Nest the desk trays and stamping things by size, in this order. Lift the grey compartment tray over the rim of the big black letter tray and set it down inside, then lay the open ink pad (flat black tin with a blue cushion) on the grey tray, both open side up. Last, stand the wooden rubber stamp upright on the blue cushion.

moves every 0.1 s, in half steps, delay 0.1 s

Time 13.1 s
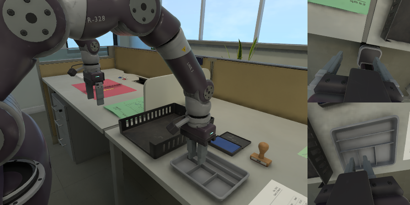C520 R533597377507600505563500422027e489493344 L436575450501600500563500422094e406467413

R499510502
R498524503
R498536503503498499500
R499538502
R498530499
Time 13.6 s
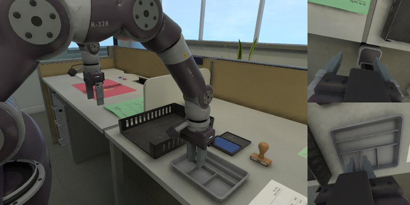C520 R533603378507600506563501423027e490497345 L436575450501600500563500422094e406467413

R500520500500500500500
R498510499
hold
hold
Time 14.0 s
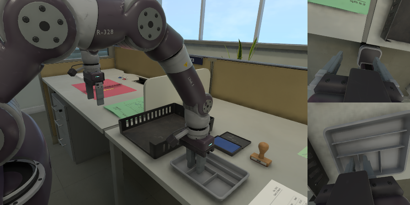C520 R534607378506600506563501423027e491499346 L436575450501600500563500422094e406467413

R498498499500500500473
hold
hold
hold
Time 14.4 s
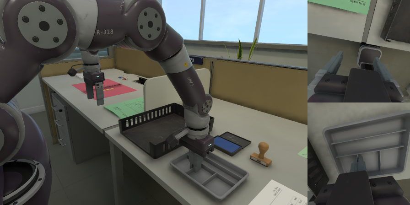C520 R533607378506600506563501423003e491499346 L436575450501600500563500422094e406467413

hold
R498486499
R498470499
R501448498
R501432498
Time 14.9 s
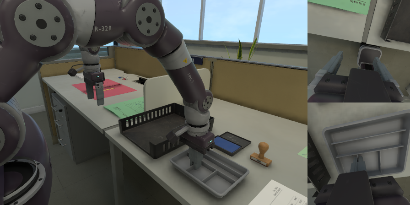C520 R533599378506600506563501423003e490496345 L436575450501600500563500422094e406467413

R499426497
R500428500
R500446500
R500462500
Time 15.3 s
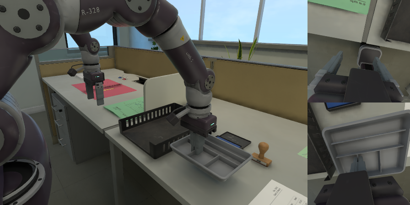C520 R533588378506600506563501423003e486487342 L436575450501600500563500422094e406467413

R498482499
hold
hold
R494494506501494498500
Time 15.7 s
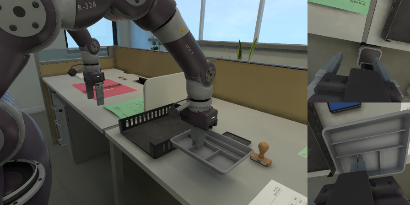C520 R533586378506600506563501423003e486486341 L436575450501600500563500422094e406467413

R488490516501488498500
R483486525498480499500
R479484532500472500500
R477482535500466500500
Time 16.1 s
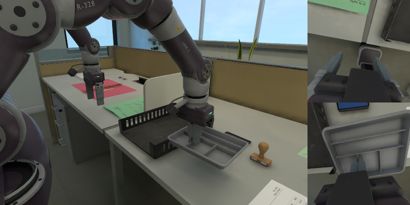C520 R530583384506600507576500435003e484486343 L436575450501600500563500422094e406467413

R473484537500462500500
R470488538500462500500
R470490538500464500500
R470492538500464500500
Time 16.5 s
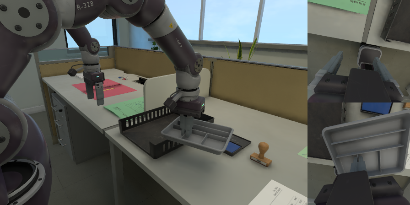C520 R524581392504600507590500457003e481485347 L436575450501600500563500422094e406467413

R470492538502462501500
R470494538503462499500
R471496536500462500500
R468498537500462500500
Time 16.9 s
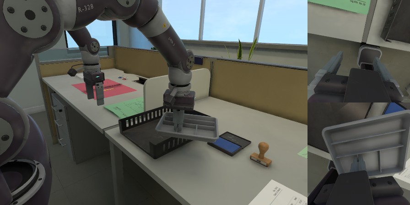C520 R519580399502600508598500481003e479486351 L436575450501600500563500422094e406467413

R470498538500464500500
R468498537503464499500
R468498537502462501500
R468498537500462500500
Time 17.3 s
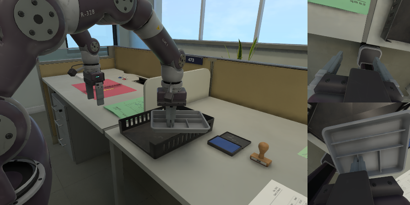C520 R512580408499600509600500508003e476488355 L436575450501600500563500422094e406467413

R470500538500462500500
R472506539503464499500
R474512536503464499500
R475522529500462500500
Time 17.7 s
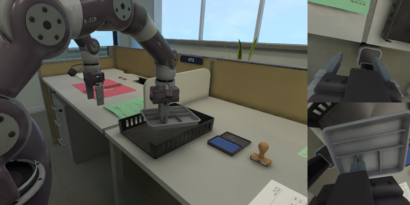C520 R506583417497600508593500538003e475492360 L436575450501600500563500422094e406467413

R481528528500462500500
R486540524503464499500
R491550518503466499500
R497564512502476501500
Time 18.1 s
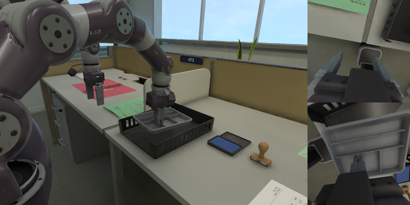C520 R503590421495600507581500558003e475499366 L436575450501600500563500422094e406467413

R501572510500488500500
R504560505
R503542502
R502526501
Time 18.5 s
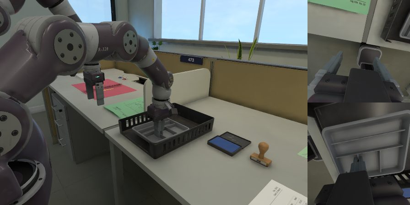C520 R504603423495600506578501563003e477509369 L436575450501600500563500422094e406467413

R500516500
R500508500
hold
hold
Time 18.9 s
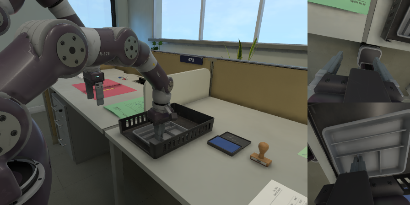C520 R504606424495600506578500562003e477511370 L436575450501600500563500422094e406467413

hold
R499502497500500500518
hold
hold
R499498497
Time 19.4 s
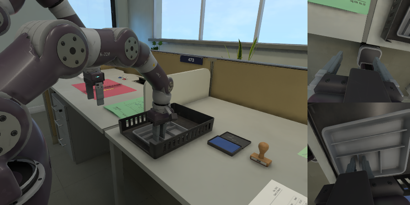C520 R504606424495600506578500562021e477511370 L436575450501600500563500422094e406467413

R498490496
R497476493
R496456488503500499500
R492434481505500496500
R499416478506500490478
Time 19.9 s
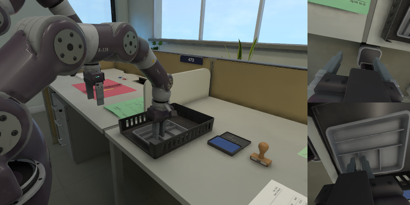C520 R503598422496600508578498562021e475503367 L436575450501600500563500422094e406467413

R516404477509500485500
R547418479511500481500
R579446485511502481500
R603474492512502479500
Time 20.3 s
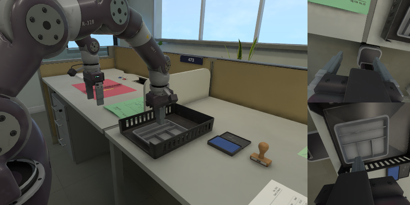C520 R509583418507599515577485562000e474491359 L436575450501600500563500422094e406467413

R611492497515500479500
R613500498516500477500
R613500498514502476500
R613500498514502476500
